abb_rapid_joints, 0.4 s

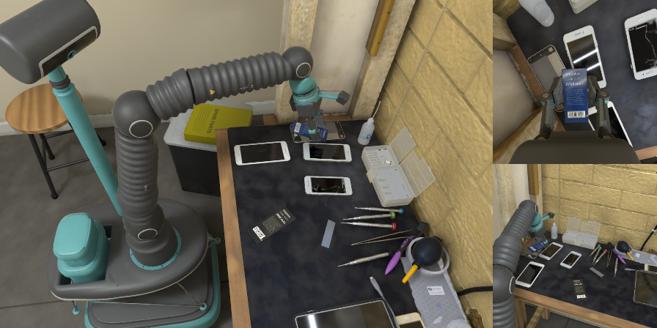R joints -14 5 85 -9 70 -139, 590 92 67, 36 -7 -93, -42 -90 -10, 45. Torso joints 126. Camera 301 -589 790, 8 62 -78, 99 -12 0
MoveAbsJ [-13.6,4.9,85.4,-9.4,70.2,-138.6], vmax, fine, tool0;
g_MoveTo 44.7;
Set_torso [126.1];

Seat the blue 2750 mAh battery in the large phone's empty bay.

MoveAbsJ [-15.5,7.0,85.3,-8.8,62.8,-157.7], vmax, fine, tool0;
g_MoveTo 34.9;
